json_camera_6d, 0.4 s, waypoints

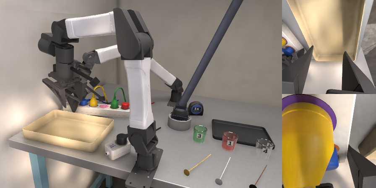R -311 66 965, -51 81 31, -7 32 -95, 62. L -247 26 723, -18 84 51, -58 32 -74, 65. Camera 424, 4 -94 -34
{"right": {"position": [-0.311, 0.066, 0.965], "rotation": [0.860, 0.500, 0.105, -0.070, 0.319, -0.945], "gripper": 0.062}, "left": {"position": [-0.247, 0.026, 0.723], "rotation": [0.791, 0.431, -0.434, -0.585, 0.322, -0.745], "gripper": 0.065}}

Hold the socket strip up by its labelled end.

{"right": {"position": [-0.305, 0.034, 0.954], "rotation": [0.860, 0.500, 0.105, -0.070, 0.319, -0.945], "gripper": 0.052}, "left": {"position": [-0.179, -0.004, 0.776], "rotation": [0.491, 0.708, -0.508, -0.841, 0.232, -0.489], "gripper": 0.056}}
